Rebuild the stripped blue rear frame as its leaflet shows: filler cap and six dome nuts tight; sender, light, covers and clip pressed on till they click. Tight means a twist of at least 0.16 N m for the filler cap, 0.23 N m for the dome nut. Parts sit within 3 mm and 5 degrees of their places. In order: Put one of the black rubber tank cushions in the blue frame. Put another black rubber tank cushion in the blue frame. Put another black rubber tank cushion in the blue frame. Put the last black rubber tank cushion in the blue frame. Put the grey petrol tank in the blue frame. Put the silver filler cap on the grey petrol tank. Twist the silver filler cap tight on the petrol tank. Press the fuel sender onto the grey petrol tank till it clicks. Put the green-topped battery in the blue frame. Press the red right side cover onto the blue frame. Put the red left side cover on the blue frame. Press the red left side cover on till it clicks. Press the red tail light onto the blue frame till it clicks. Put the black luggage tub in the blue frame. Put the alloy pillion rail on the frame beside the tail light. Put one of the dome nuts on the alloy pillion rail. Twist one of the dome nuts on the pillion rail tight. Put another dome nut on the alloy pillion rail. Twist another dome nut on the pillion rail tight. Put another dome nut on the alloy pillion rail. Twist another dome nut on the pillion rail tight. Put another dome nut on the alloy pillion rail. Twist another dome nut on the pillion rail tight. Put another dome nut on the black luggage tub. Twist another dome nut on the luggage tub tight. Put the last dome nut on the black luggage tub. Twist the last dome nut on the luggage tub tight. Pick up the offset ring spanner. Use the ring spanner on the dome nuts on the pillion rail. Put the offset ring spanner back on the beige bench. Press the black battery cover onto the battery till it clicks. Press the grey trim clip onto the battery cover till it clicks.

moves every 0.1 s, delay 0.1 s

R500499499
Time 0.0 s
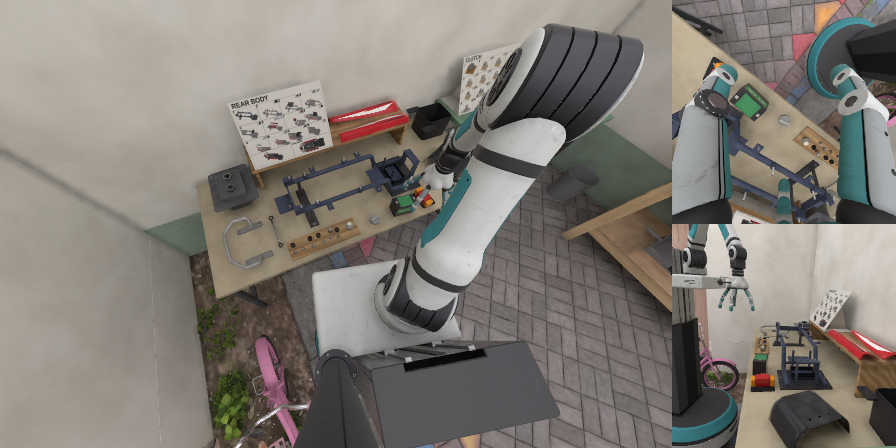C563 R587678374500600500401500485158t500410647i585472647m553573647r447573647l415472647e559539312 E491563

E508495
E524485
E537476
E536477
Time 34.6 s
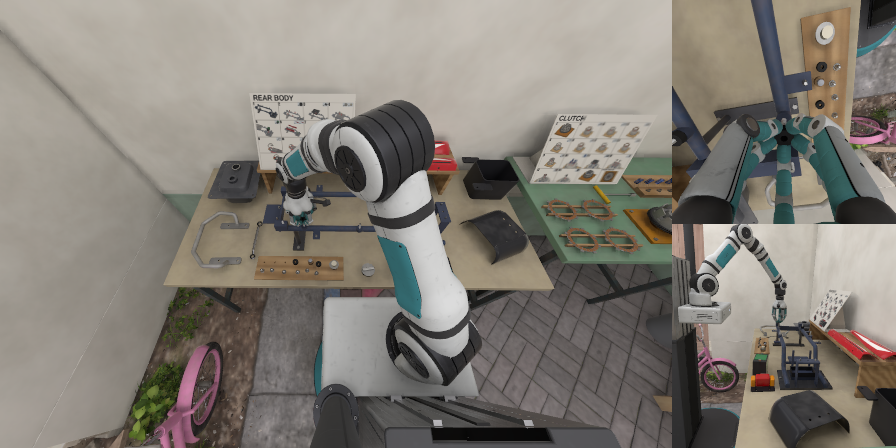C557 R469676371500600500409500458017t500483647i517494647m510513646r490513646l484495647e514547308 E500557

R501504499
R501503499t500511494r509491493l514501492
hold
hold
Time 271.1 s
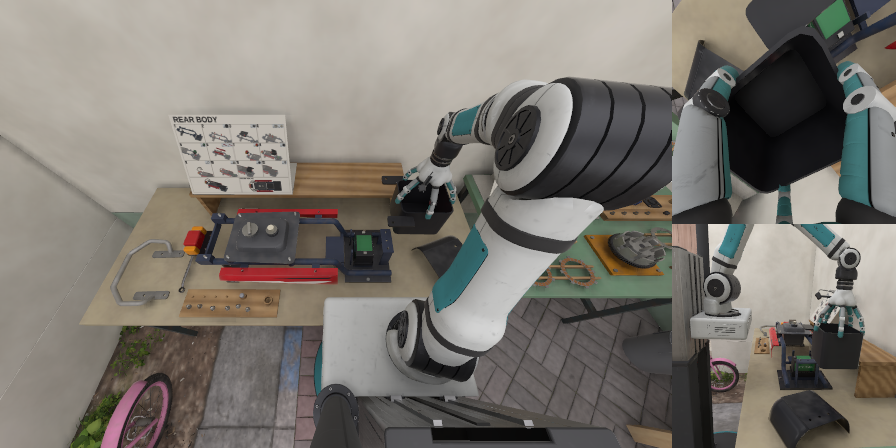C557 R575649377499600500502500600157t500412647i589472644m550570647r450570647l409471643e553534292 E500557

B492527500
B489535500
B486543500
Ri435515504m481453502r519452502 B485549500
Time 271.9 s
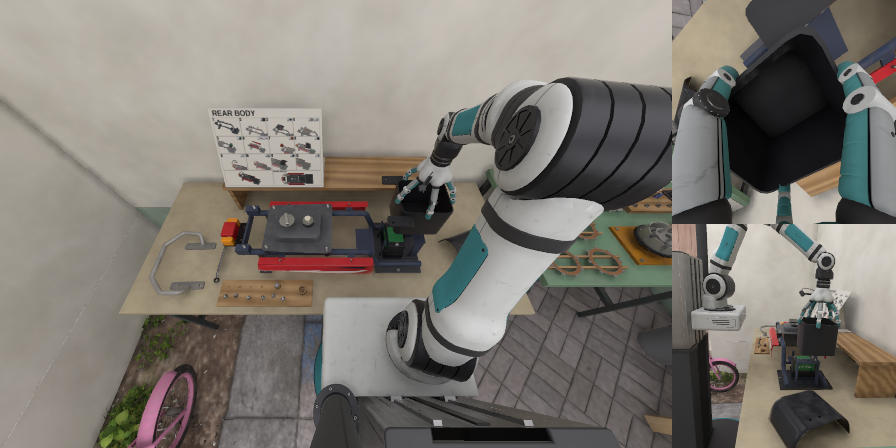C557 R575649377499600500502500600158t500412647i589472644m550570647r450570647l409471643e556534293 E500557

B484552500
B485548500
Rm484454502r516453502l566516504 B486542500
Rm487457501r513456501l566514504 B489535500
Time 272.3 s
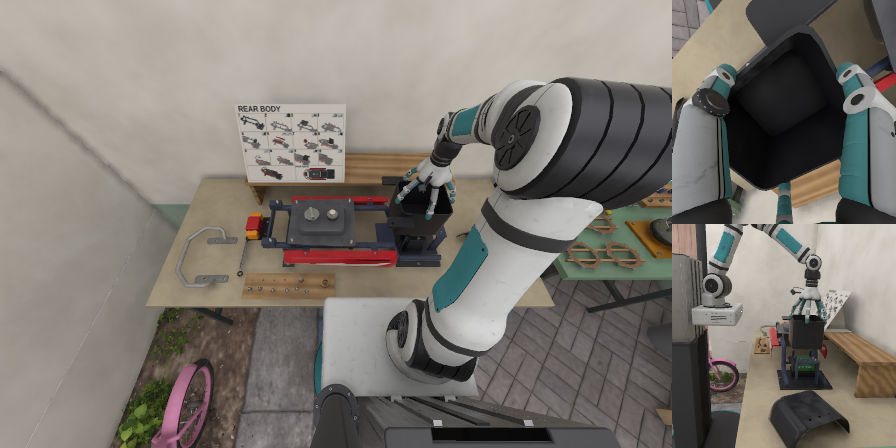C557 R576648377500600500502500600153t500409646i588473645m547566648r453566649l409474644e554533293 E500557

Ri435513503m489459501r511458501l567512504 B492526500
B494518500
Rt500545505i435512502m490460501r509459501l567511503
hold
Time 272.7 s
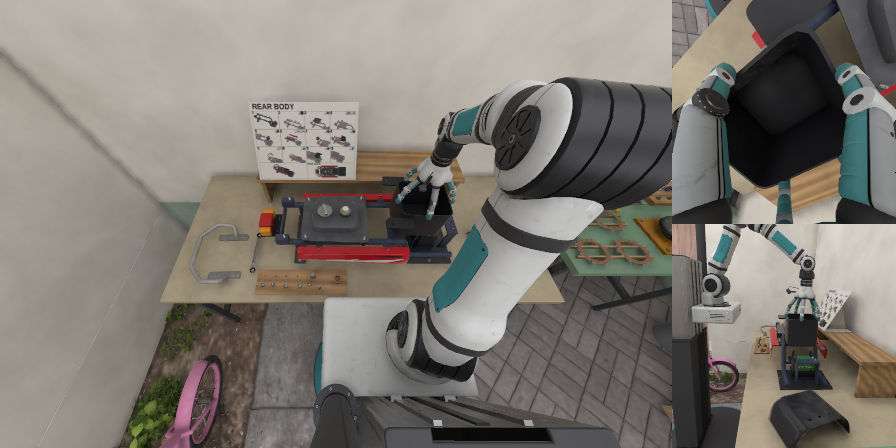C557 R576649377500600500502500600153t500409646i588473645m547566648r453566649l409473644e555533293 E500557

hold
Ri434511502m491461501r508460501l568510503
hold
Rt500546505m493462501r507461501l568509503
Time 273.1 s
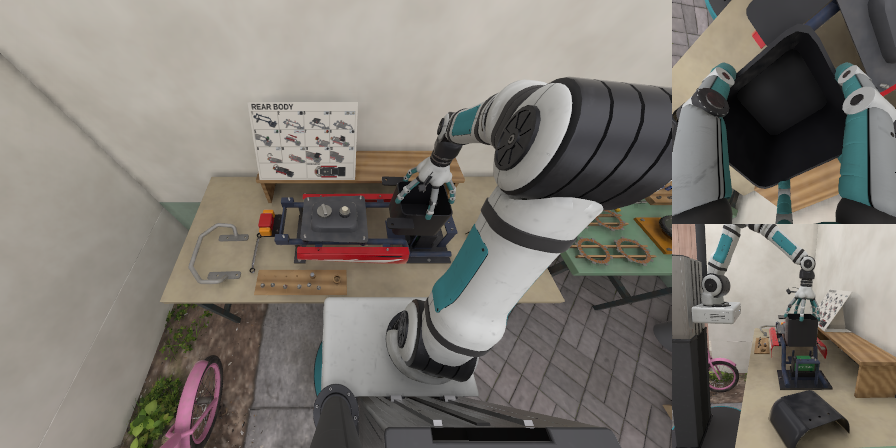C557 R575649377499600500502500600153t500409646i588473645m547566648r453566649l409473644e553534293 E500557

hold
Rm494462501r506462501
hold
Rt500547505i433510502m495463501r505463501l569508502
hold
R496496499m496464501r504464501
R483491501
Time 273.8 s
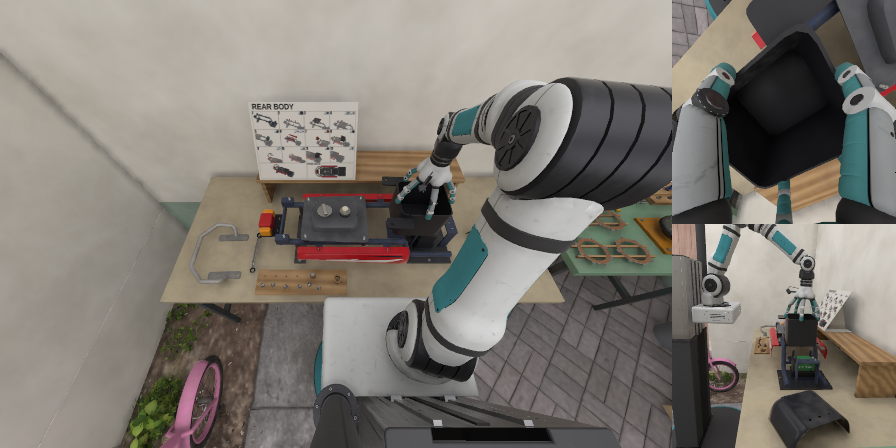C557 R575648377499600500502500600153t500409646i588473645m547566648r452566649l409473644e553533292 E500557

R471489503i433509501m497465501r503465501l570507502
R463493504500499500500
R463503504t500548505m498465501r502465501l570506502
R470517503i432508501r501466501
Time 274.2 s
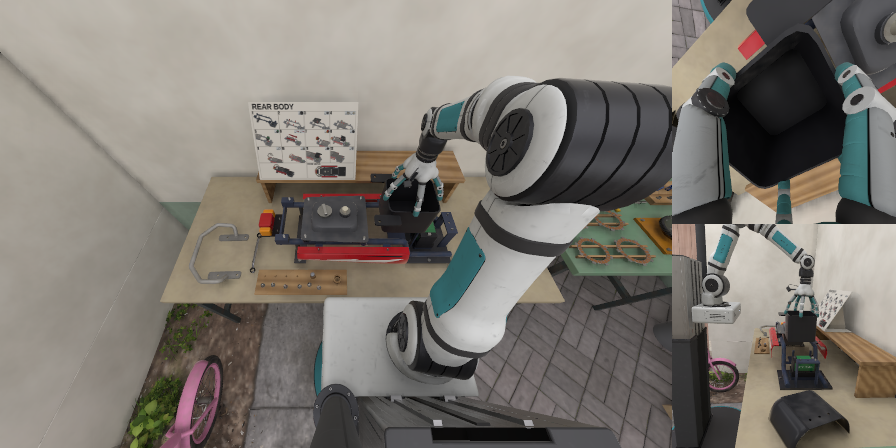C557 R562646379500600500501500600153t500409646i588473645m547566648r452566649l409473644e550533291 E500557

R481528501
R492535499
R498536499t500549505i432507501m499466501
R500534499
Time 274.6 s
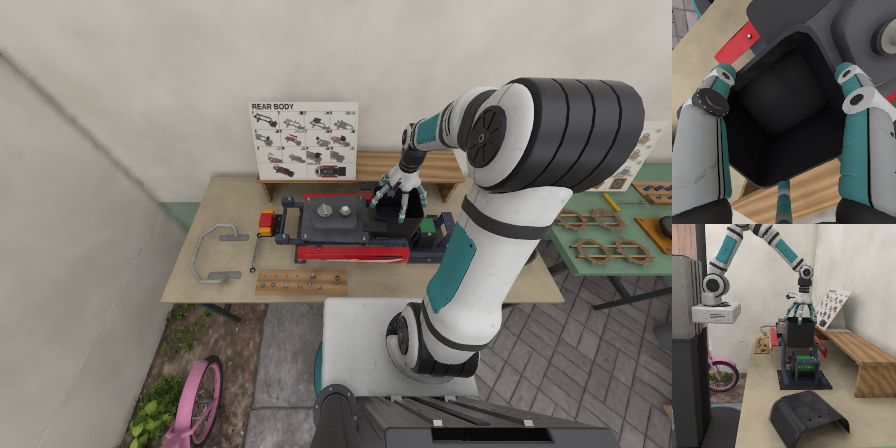C557 R555659380500600499501501600153t500408646i588472645m547566648r452566649l409472644e549535297 E500557

R501530499
R501524498
R501516498
R501507499
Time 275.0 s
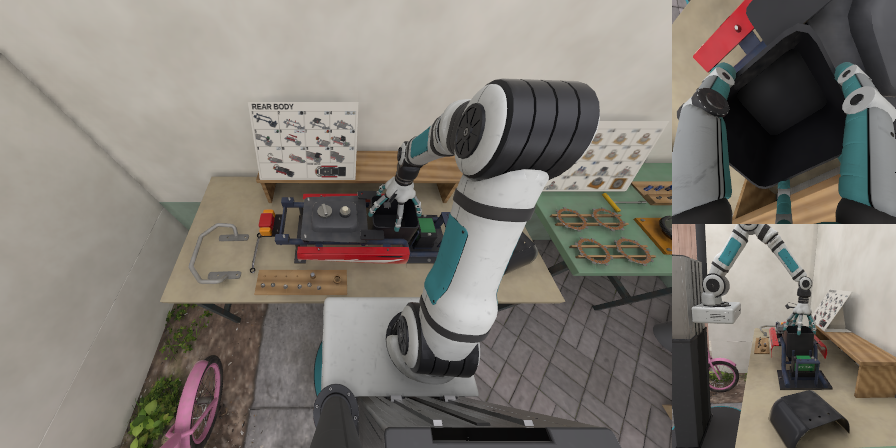C557 R555673380500600499501501600153t500408646i588472645m547566648r452566649l409472644e549539306 E500557

Rt500550505i432506501r501467501
hold
hold
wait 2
R500496502498500499500
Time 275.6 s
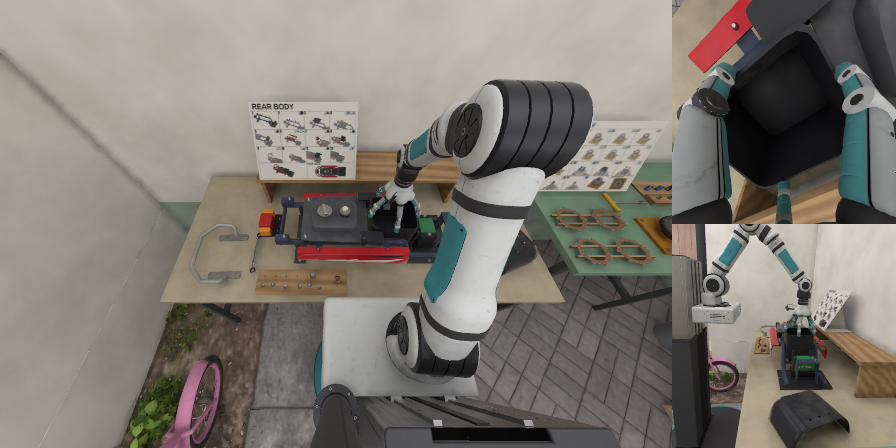C557 R555673380500600500501500600153t500408646i588472645m547566648r452566649l409472644e550540307 E500557

R500495504497499499500
R500496503
hold
Rt500551505m499467502r501468502l569506503
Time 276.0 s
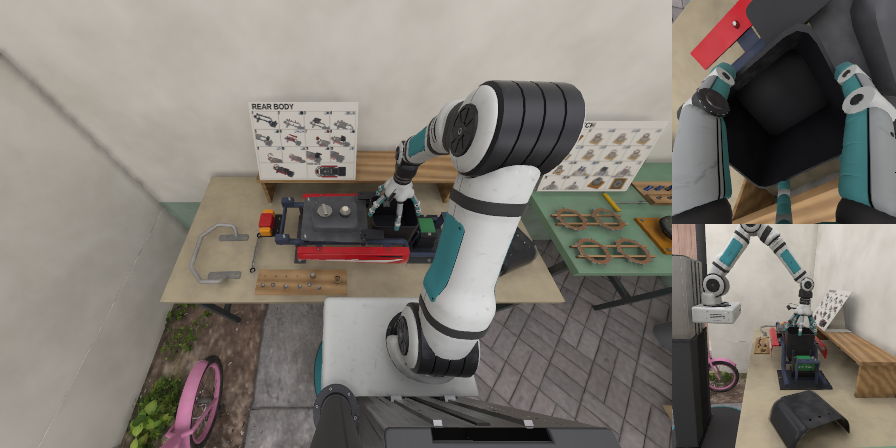C557 R555673381501600497500503600153t500408646i588472645m548566648r452566648l409472644e549541308 E500557

hold
hold
hold
R500499499499501499500
R500500499
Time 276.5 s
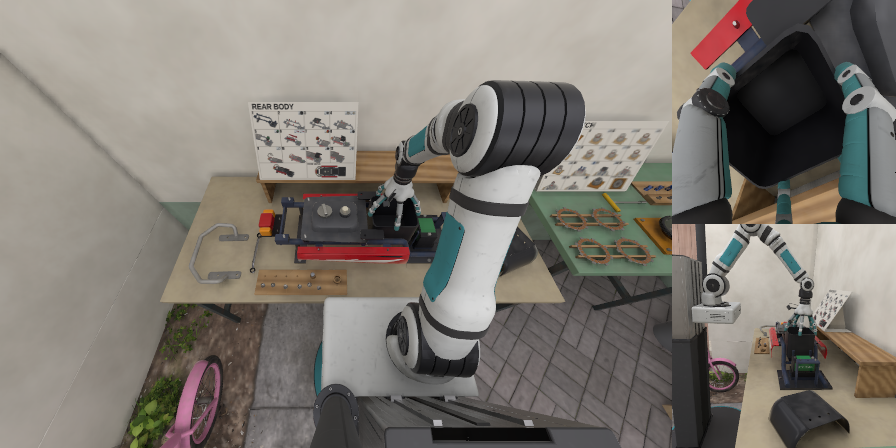C557 R555673381501600497500503600154t500409646i588472645m548566648r452566649l409473644e549541308 E500557

R500502499
R501503499t500552505
R501503499
R501501499
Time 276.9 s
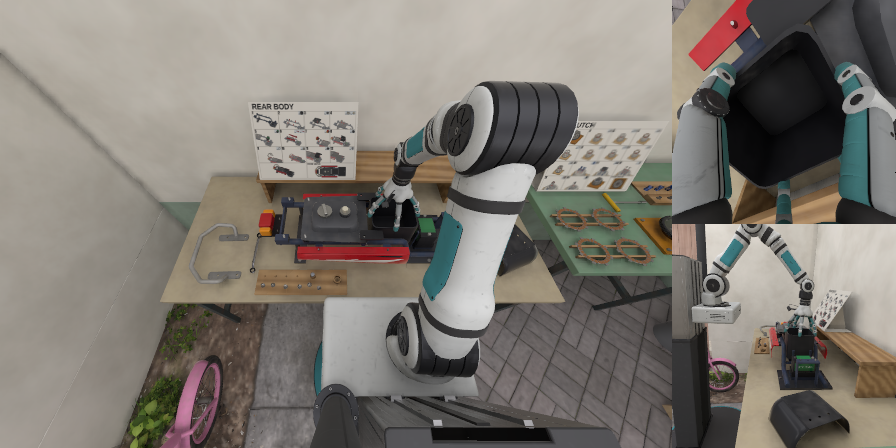C557 R555674381502600496501504600154t500409646i588472645m548566648r452566649l409473644e549541309 E500557

hold
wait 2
R500502499
R500505499
R501505499
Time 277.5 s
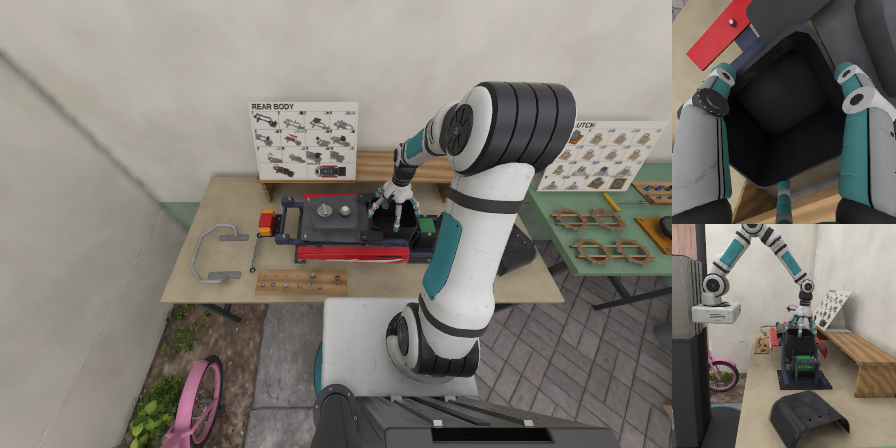C557 R555676381502600496501504600154t500409646i588472645m548566648r452566649l409473644e549542311 E500557

R501503499
R501502499
hold
hold
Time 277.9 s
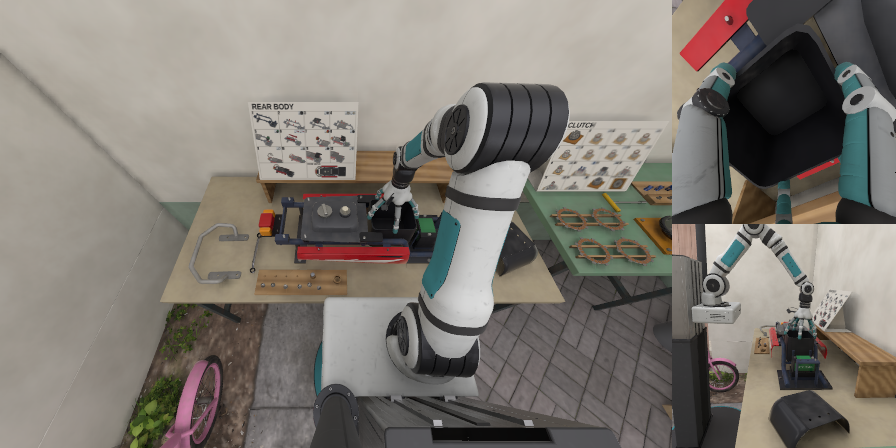C557 R555678381501600496501504600154t500409646i588472645m548566648r452566649l409473644e549543312 E500557

R500500499t500523506i461503507m500493502r500495502l538501508
Rt500482491i513496493m498498503r502497503l489496493
Rt500479488i514495492m496494504r504494504l487495492
Rt500477484i514495491m497493503r503493503l487495491
Rt500496497i506498496m501497502r500497502l494499496
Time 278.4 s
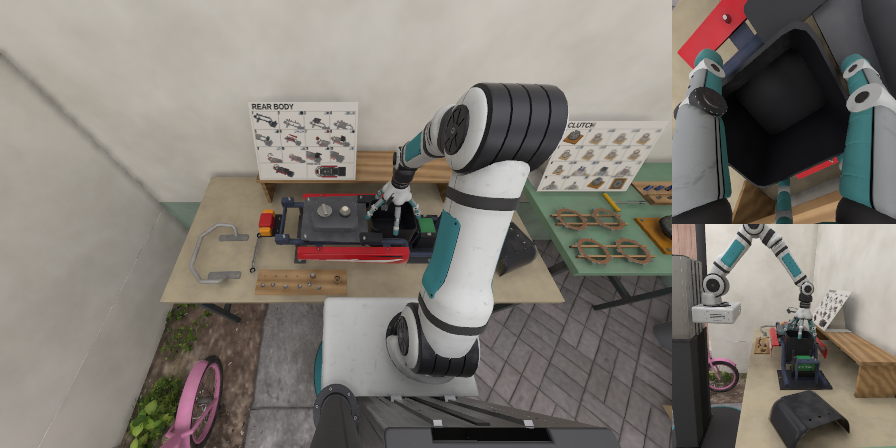C557 R555678381501600497501503600158t500392637i598469640m546566650r453565651l400469638e549543312 E500557

Rt500508505i498501501m505502499r497502499l503502502
Rt500511508i494502504m509507497r494508497l506502504
hold
Rt500504502m501504497r496505497l503501502
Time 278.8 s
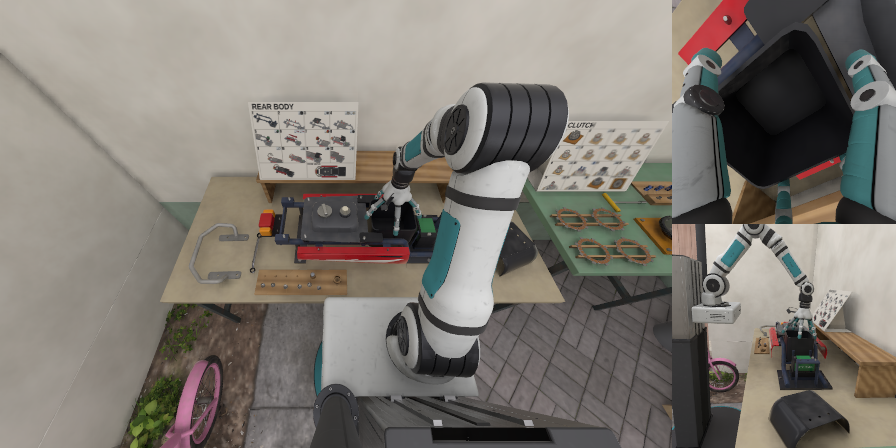C557 R555678381501600496501504600158t500396640i598469639m553571649r449570649l401470639e549543312 E500557

R501500499t500504502m501505497r499502498
Rm501504497r499502498l501499501
Rt500503501m500500499r500501499l501499501
hold
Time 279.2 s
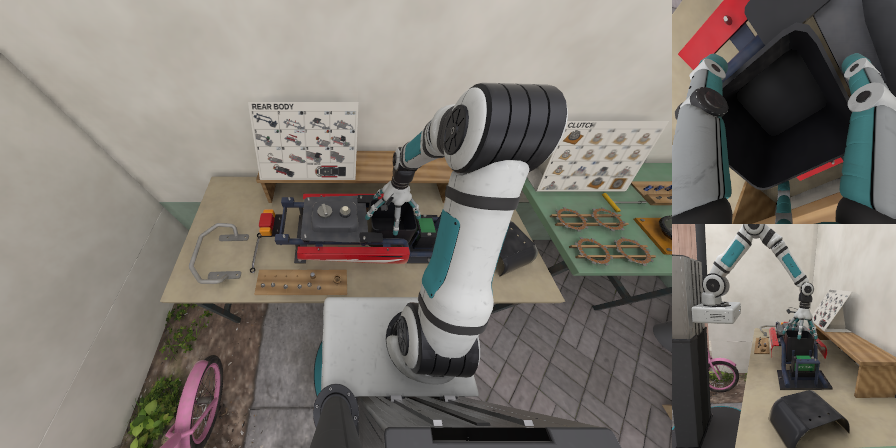C557 R555678381501600496501504600158t500401642i596469641m554575646r447573647l403469640e549543312 E500557

hold
R496486499500499500500
R490474498500497501500
R479466496501495502500
R468465494500492504500
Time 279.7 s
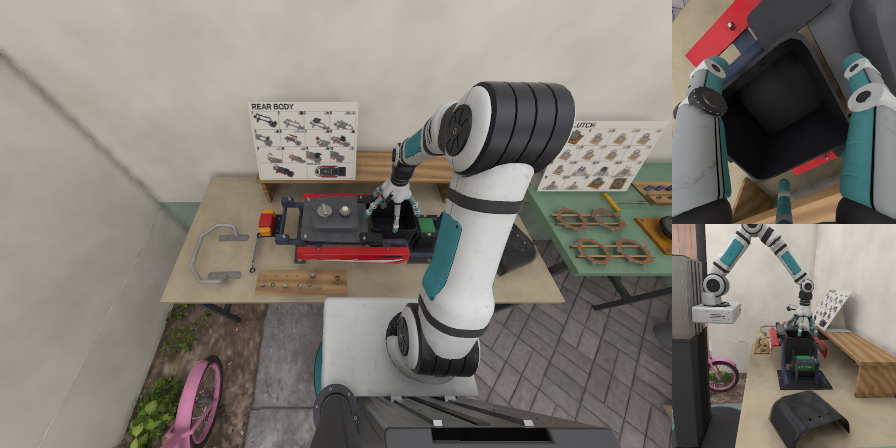C557 R553673381501600496499504600158t500402643i596469641m553573647r447573647l404469641e548541308 E500557

R456467493500489505500
R449471493500487505500
R444476492501487506500
R443482491501486506500
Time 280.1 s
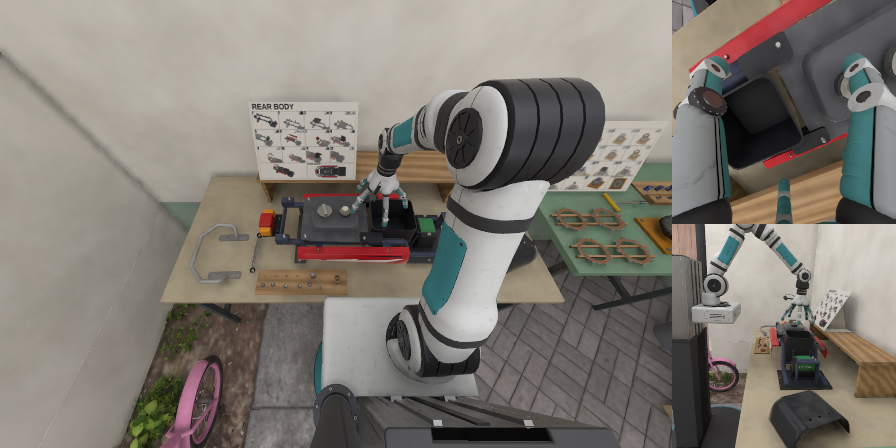C557 R535659378496600496484503599158t500402643i596469641m553573647r447573647l404469641e543536299 E500557

R441489490501485507500
R439494491502485507500
R439498491502486507500
R439499491502486507500
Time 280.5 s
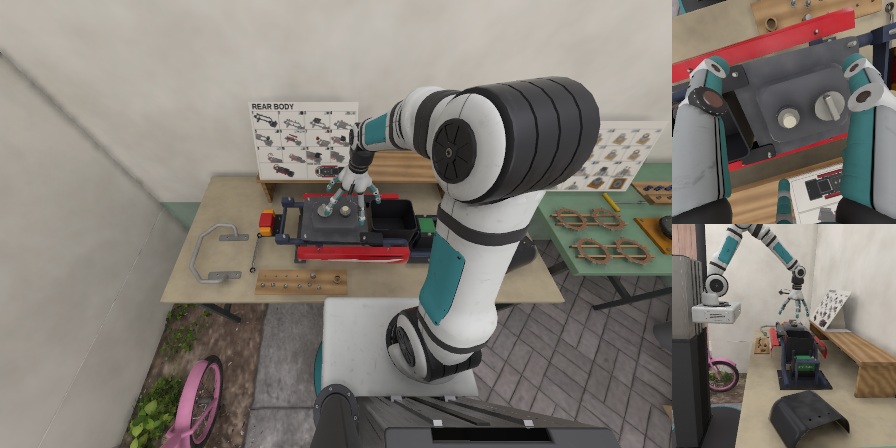C557 R509654375488599497464498593158t500402643i596469641m553573647r447573647l404469641e538535295 E500557

R439500491503485507500
R439499491503485507500
R439500490503485507500
R438499491504485508500
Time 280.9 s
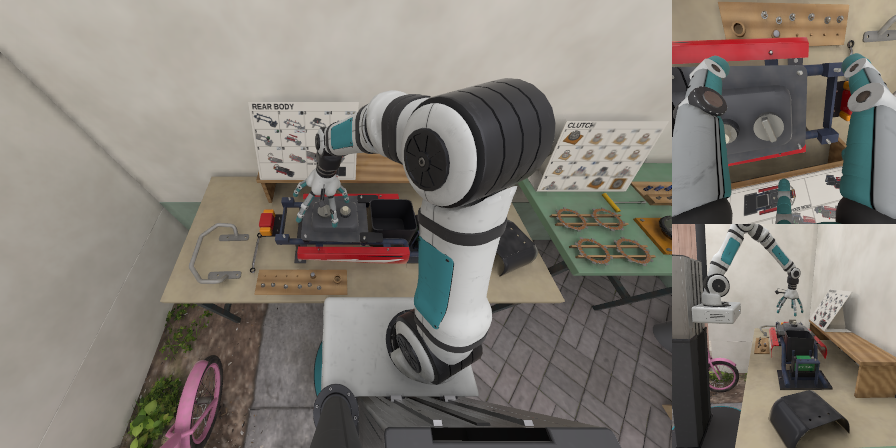C557 R483654372481598497445491583158t500402643i596469641m553573647r447573647l404469641e531536296 E500557

R438500491504486507500
R439500491504486507500
R439503491504486507500
R440507491505486507500
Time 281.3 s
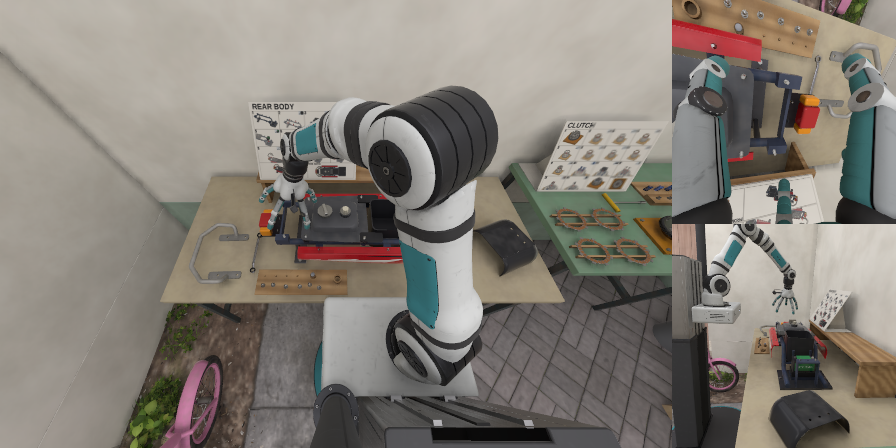C557 R456654368472596497430482569158t500402643i596469641m553573647r447573647l404469641e522539299 E500557

R442515492505487507500
R444521492505487507500
R445526492506487507500
R446529492506488506500
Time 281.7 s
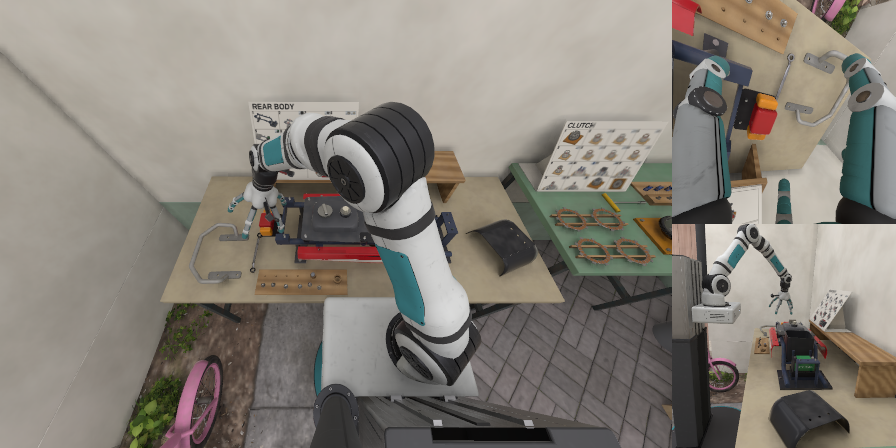C557 R430660365465594497419471552158t500402642i596469641m553573647r447573647l404469641e511546303 E500557

R447531492506489506500
R447532493506488506500
R447531493506488506500
R446531492506489506500
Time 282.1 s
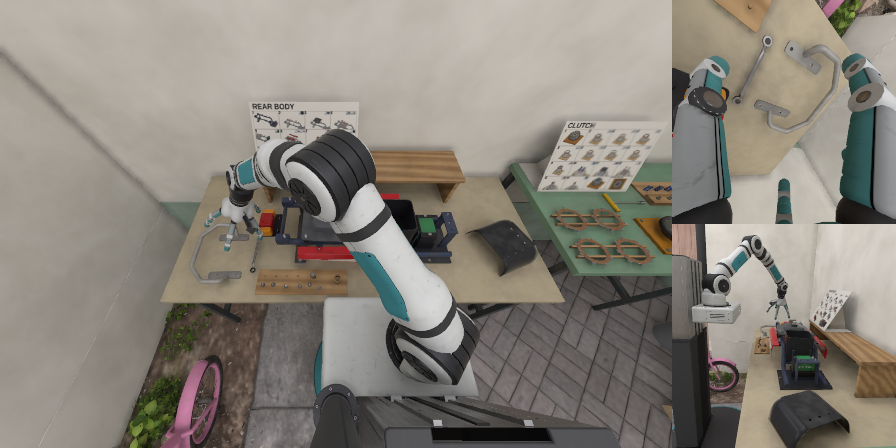C557 R404674362457590498414460531158t500402642i596469641m553573647r447573647l404469641e493562308 E500557

R446531492507489507500
R447532492507489507500
R449531493507489506500
R451529493507490506500
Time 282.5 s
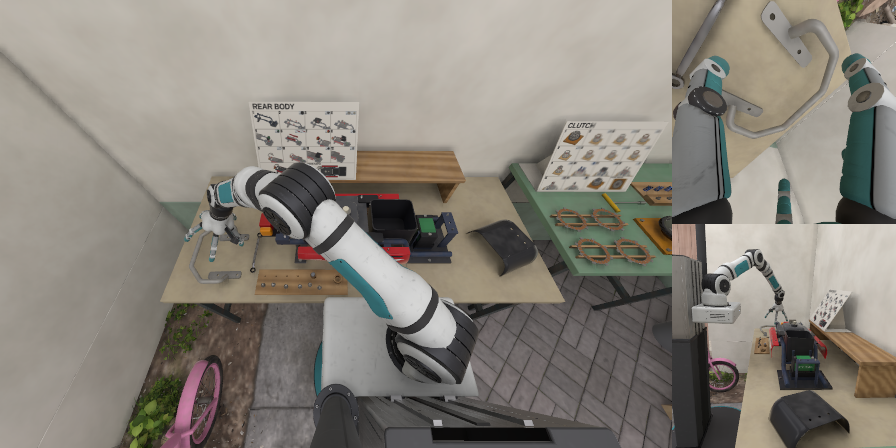C557 R384686359451587498414452515158t500402642i596469641m553573647r447573647l404469641e484575309 E500557

R459524494506491505500
R469519495505493504500
R483510498
hold
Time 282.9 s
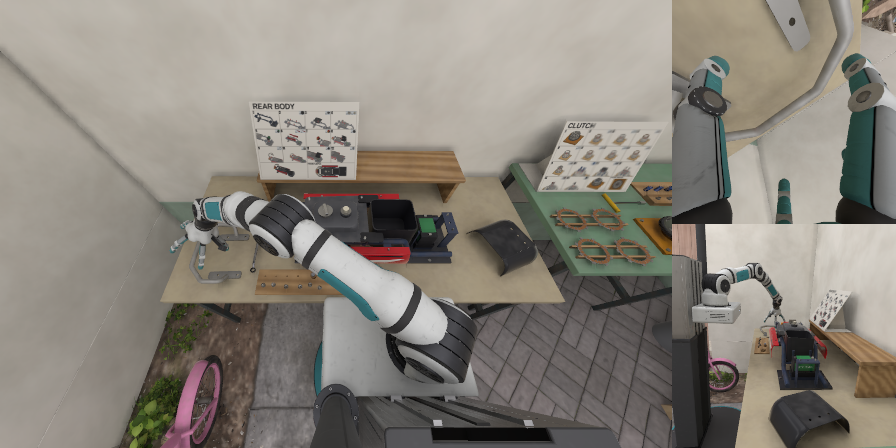C557 R366696357447585498415447499158t500402642i596469641m553573647r447573647l404469641e475594309 E500557

hold
hold
hold
R501500499
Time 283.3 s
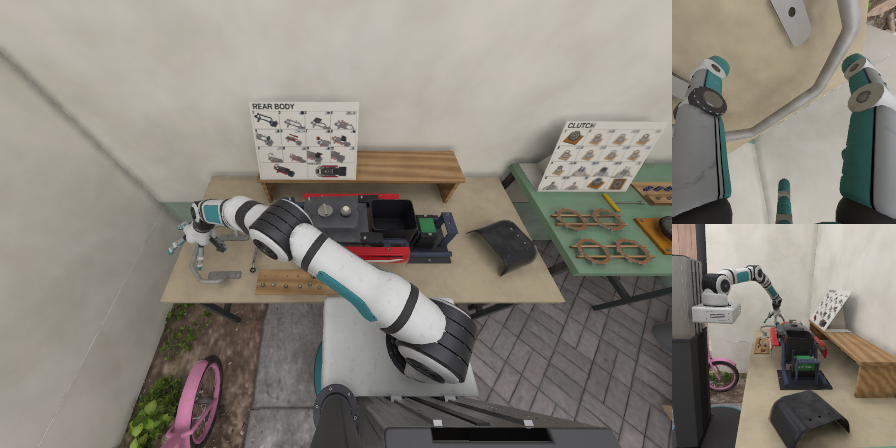C557 R364697357446584499416446498158t500402642i596469641m553573647r447573647l404469641e474596309 E500557

hold
R501500500
hold
hold
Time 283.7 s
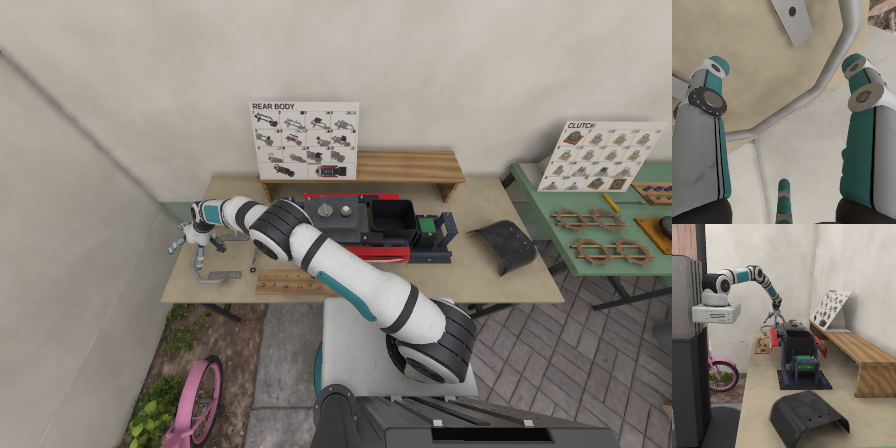C557 R364698357446584499416446498158t500402642i596469641m553573647r447573647l404469641e474596309 E500557

hold
Rt500501501i501499500l499499500
Rt500503502i505498498l495498497
Rt500505503i508497495l491497494
Rt500506503i511496492l489496492
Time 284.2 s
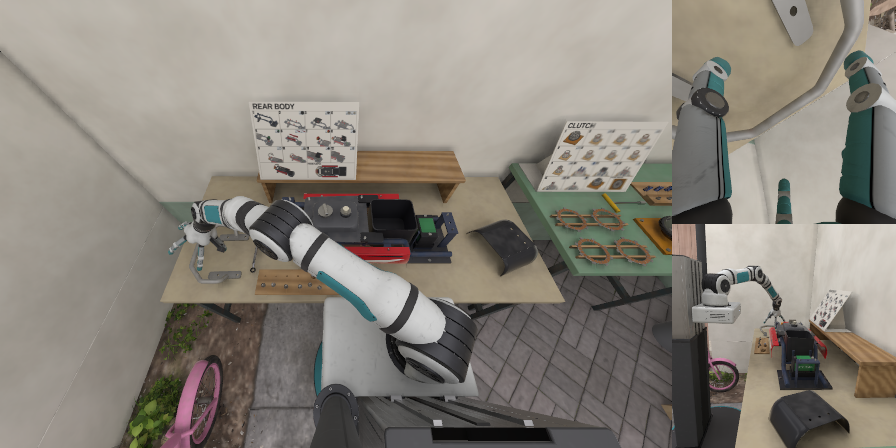C557 R364698357446584499416446499158t500404644i599468639m553573647r447573647l401468639e474596309 E500557

Rt500505502i511496492l491497493
Rl494498495
Ri505499496l495499496
Rl497499498
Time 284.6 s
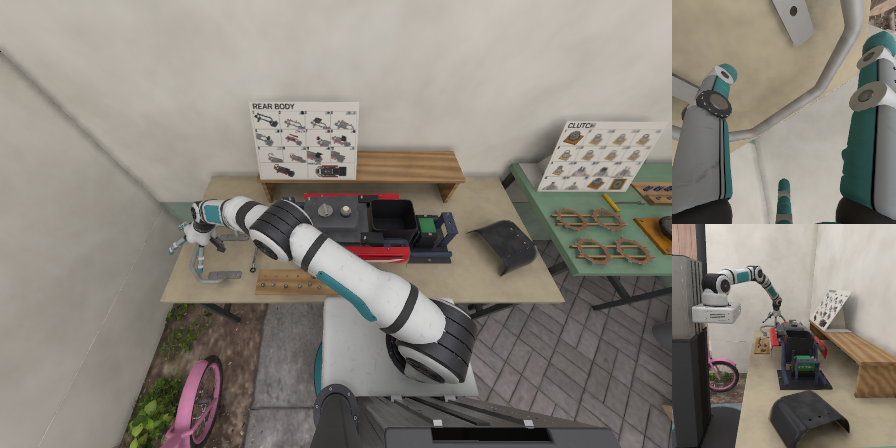C557 R364698357446584499416446499158t500410647i611464631m553573647r447573647l390464631e474596309 E500557

Ri501500499l498499498
Rt500504500m497495501r501498500
Rr502497500
Rt500505501m497495501r502496501
Rt500506501m496495501r503495501
Rt500506501r503495501
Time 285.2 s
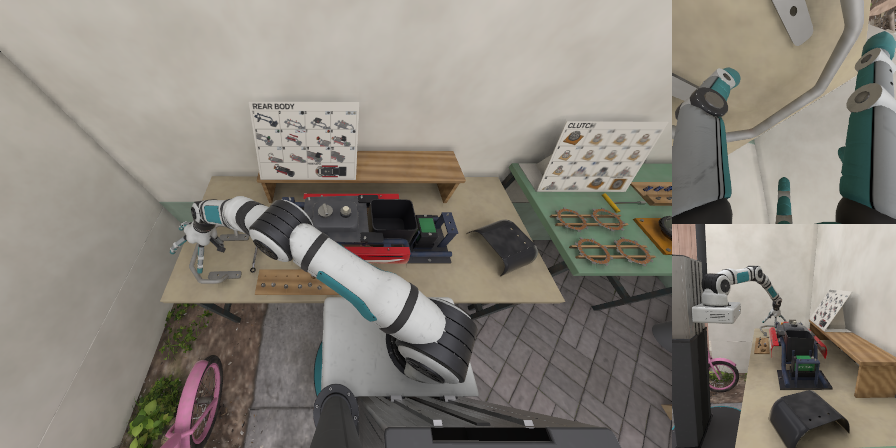C557 R364698357446584499416446499155t500414647i611464631m549568648r449570647l388463629e474596309 E500557

Rt500506500m497496500r503496500
Rt500506500m497496500r503496500
Rt500506500m497496500r503496500
Rt500507500m497496500r504495500
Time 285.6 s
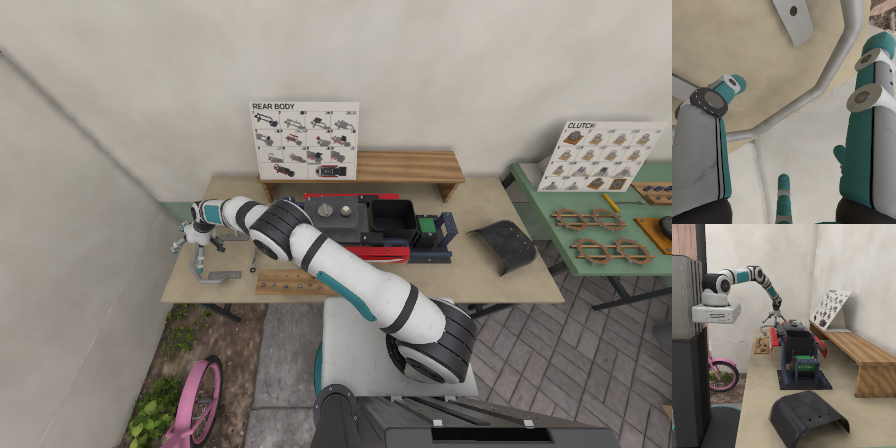C557 R364698357446584499416446499140t500423648i611464631m545562648r453564648l388463629e474596309 E500557

Rt500507499m497496499r504495499
Rt500507499m497496499r504495499
Rt500506499m497496499r504495499
Rt500503499m497496499r504495499
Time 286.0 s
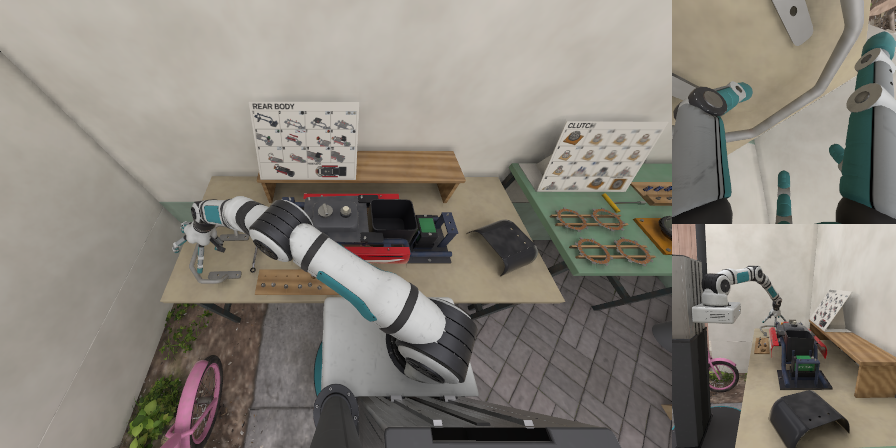C557 R364698357446584499416446499124t500432647i611464631m541557648r458558647l388463629e474596309 E500557

Rt500501500
R502498499
R502497498
hold
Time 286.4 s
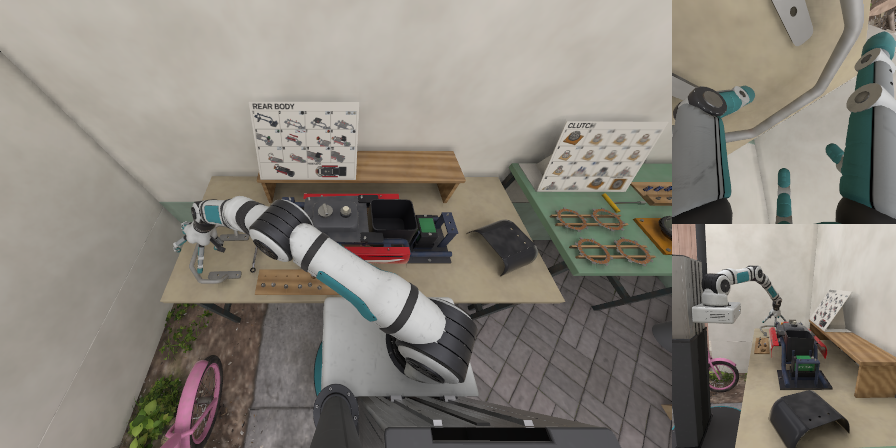C557 R364698357446584499416446499115t500435647i611464631m538553647r462553646l388463629e474596309 E500557

hold
hold
R504501499t500501500m498497500r502497500
R506504499t500502500m497496500r503495500
R504507500t500503500m497496500r503495500
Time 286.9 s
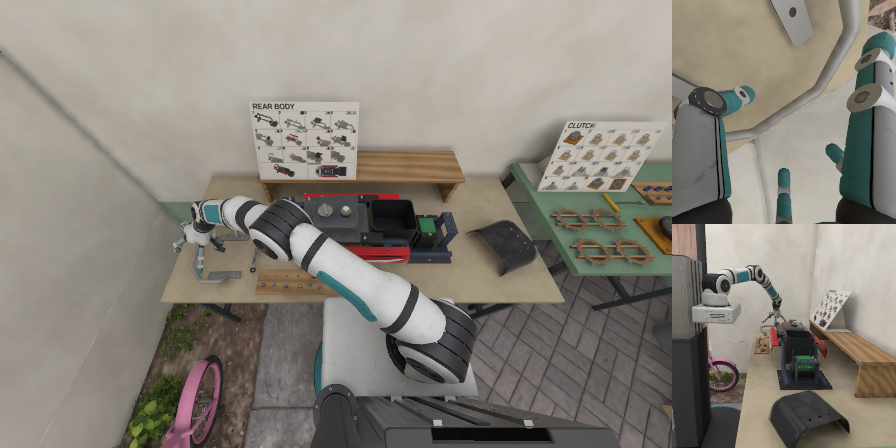C557 R364698357446584499416446498114t500435647i611464631m538552647r462552646l388463629e474595309 E500557

R501508499t500503500m497496500r503496500
R498507499t500503500
R498505499t500503500
R499503499t500503500
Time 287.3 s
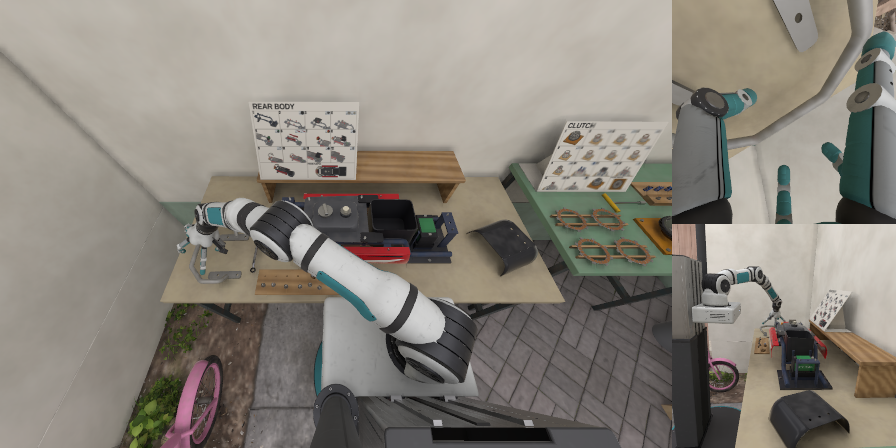C557 R365701357446584499416446499103t500439647i611464631m535548647r466547646l388463629e474598310 E500557

Rt500503500i501499499m497497500r502497500l500500501
Rt500501500i502499498m499500500r500500501
Rt500501500m500501500r500501500
Rm501501500
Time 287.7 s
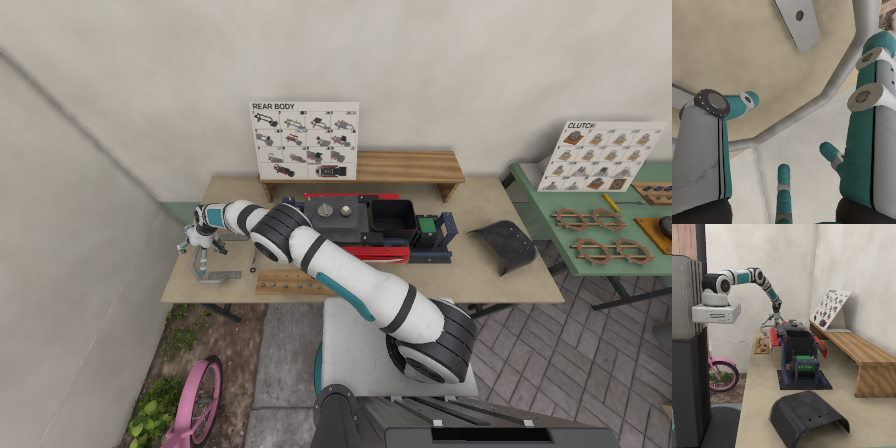C557 R364702357446584499416446498098t500442647i612464630m533546647r467546647l387463629e474599310 E500557

hold
hold
Rt500521500i502499498m492489500r508489500l500500499
Rt500510505i490503508l512504510
Rt500510505i488504510m492489500r507489500l515505512
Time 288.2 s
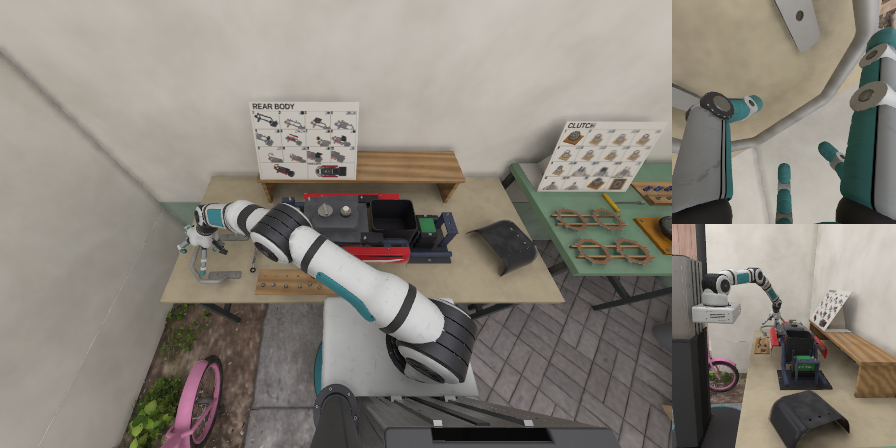C557 R364702357446584499416446499084t500453648i613463629m530542647r470542647l389464630e474599310 E500557

Rt500513502i487505510m496494500r505493500l516505511
Rt500519499i489504508m498496500r503496500l509503506
Rt500521497i491503505m499498500l505502503
Rt500520496i493502503l505502502
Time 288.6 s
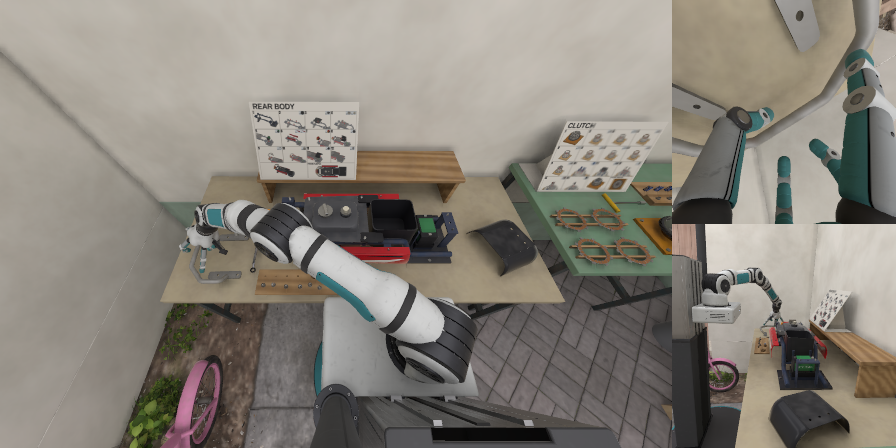C557 R364702357446584499416446499059t500470651i598468641m524534647r476534647l405469642e474599310 E500557

Ri496501502
Ri494502502l504501501
Ri494502502l505502501
Rl506502502
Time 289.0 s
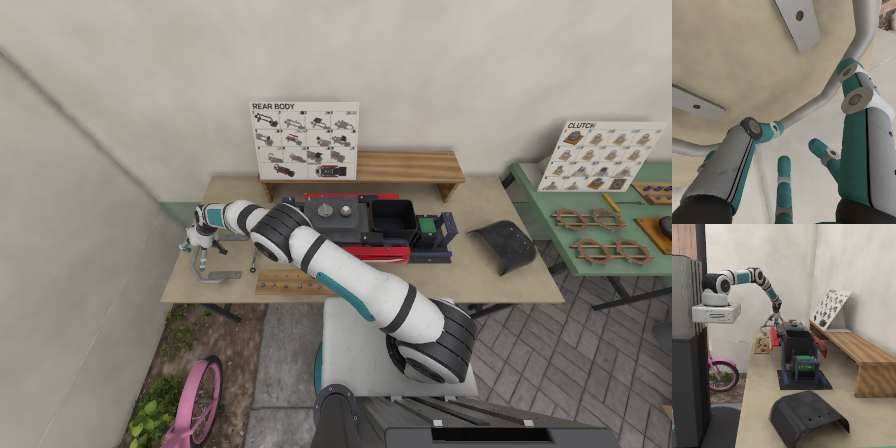C557 R364702357446584499416446499048t500486647i590471645m524533647r476533647l410471644e474599310 E500557

Ri494502501l506502502
Ri495502501l506502501
Ri494502501l505502501
Ri494502501l505502500
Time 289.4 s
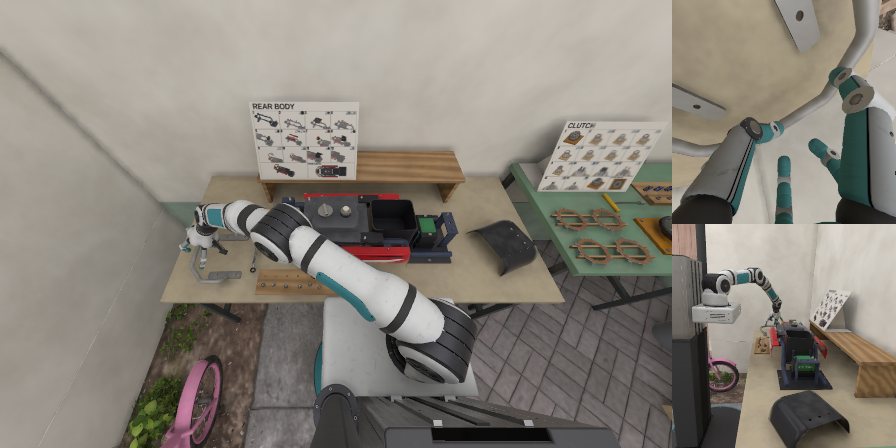C557 R364702357446584499416446499048t500486647i583473646m524533647r476533647l418474647e474599310 E500557

Ri494502501l506502500
Ri494502500l506502500
Ri494502500l506502500
Ri494502500l505501500
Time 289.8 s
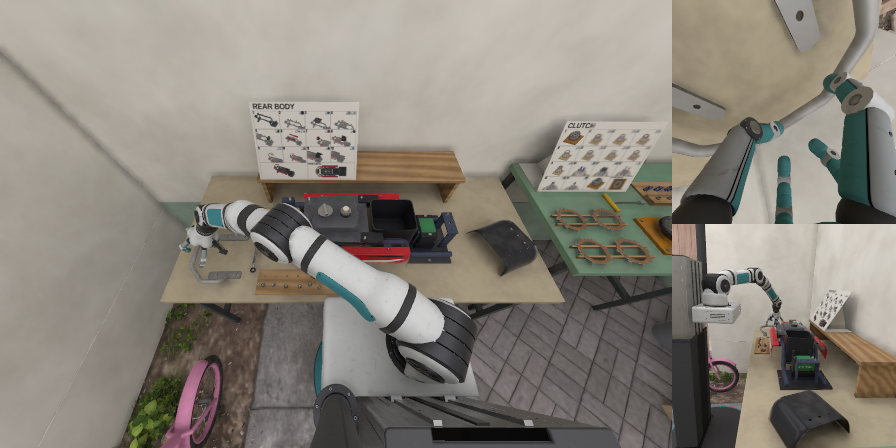C557 R364702357446584499416446499048t500486647i575476647m524533647r476533647l426476647e474599310 E500557

hold
hold
hold
R499504498
R496510498
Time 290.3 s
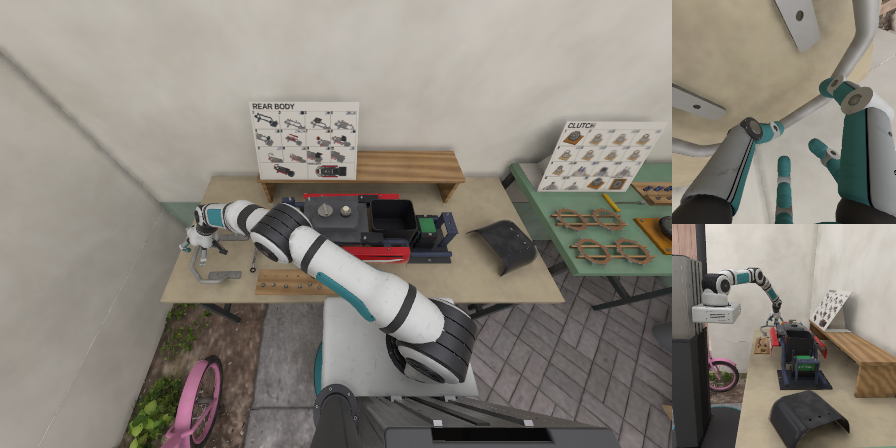C557 R364702357446584499416446499048t500486647i570477647m524533647r476533647l429477647e474599310 E500557

R492515498
R490515499
R491514499501500501500
R493511499
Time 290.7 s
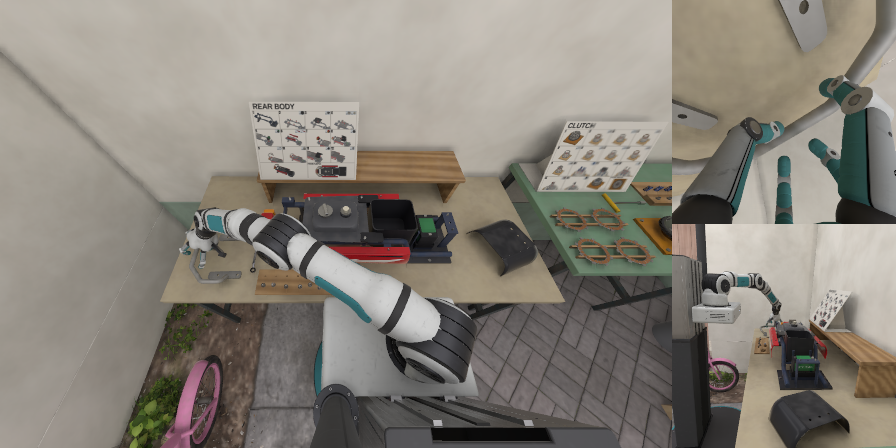C557 R360709357446584499416446498048t500486647i570477647m524533647r476533647l429477647e472608310 E500557

R495508498
R497506498
R499503499
R500500499
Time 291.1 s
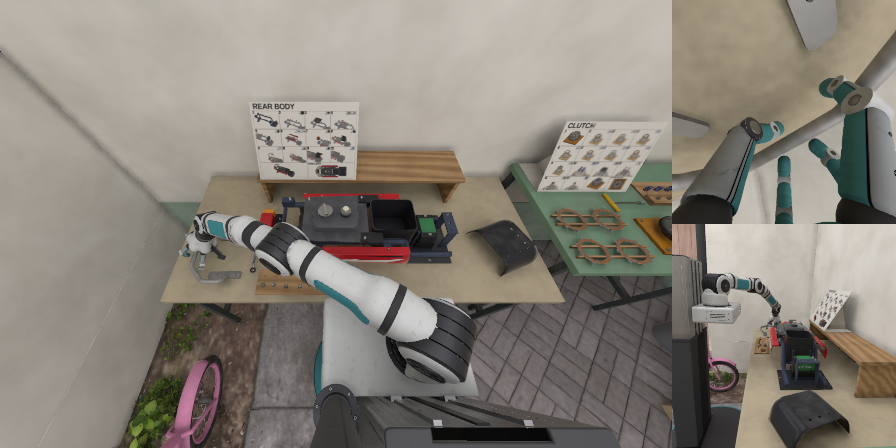C557 R358713357445584499416445498048t500486647i570477647m524533647r476533647l429477647e471616309 E500557

hold
hold
Rt500502500i522493495m499498500r501499500l478493495
Rt500505500i543486482m497496500r503496500l458487482
Rt500506500m497496500l463488483
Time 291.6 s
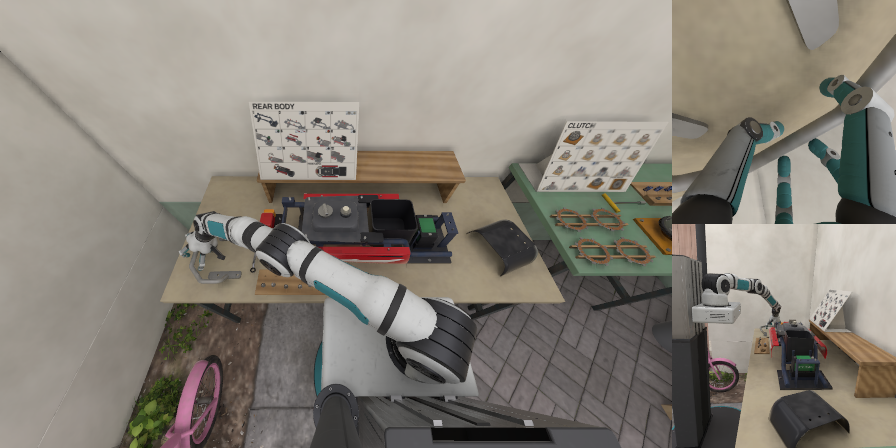C557 R357713357445584499416445498047t500487647i575476647m524533647r476533647l424475646e471617309 E500557

Rt500506500m497496500r503496500
Rt500505500m497496500r503496500
Rm497496500r503496500
Rm500500499r503496500
